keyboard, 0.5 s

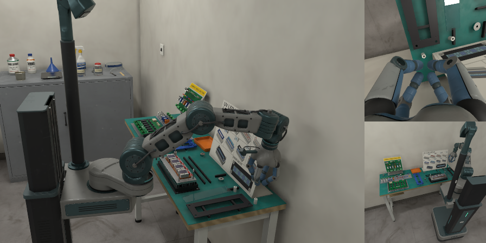R 321 672 1156, -6 98 18, 58 -11 81, 19, tips 0 -19 158, 19 0 158, 0 19 157, -19 0 158. Base. Camera 792, 1 36 93, 100 -3 0

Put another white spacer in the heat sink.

> a2 f43 w7 x1
